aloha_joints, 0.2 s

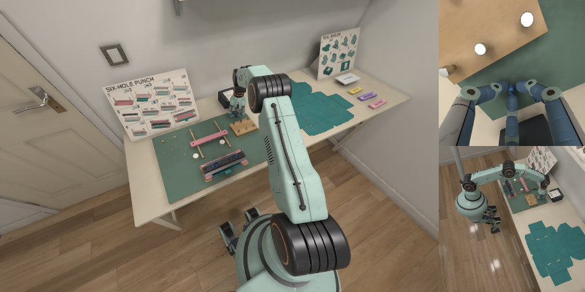R joints 19 55 55 4 61 -50, 607 -214 817, 1 1 -100, 87 50 1, 16, tips 0 -16 146, 14 8 147, -14 8 147. Torso joints 233. Base. Head -26 56. Camera 39 179 1469, 51 -25 -83, -44 -90 0
[0.328, 0.966, 0.954, 0.070, 1.059, -0.881, 0.11, 0.000, -0.016, 0.146, 0.014, 0.008, 0.147, -0.014, 0.008, 0.147, 0.233, 0.000, 0.000, 0.000, -0.453, 0.974]

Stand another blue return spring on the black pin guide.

[0.328, 0.966, 0.954, 0.070, 1.059, -0.881, 0.05, 0.000, -0.011, 0.146, 0.009, 0.005, 0.147, -0.010, 0.005, 0.147, 0.233, 0.000, 0.000, 0.000, -0.453, 0.974]
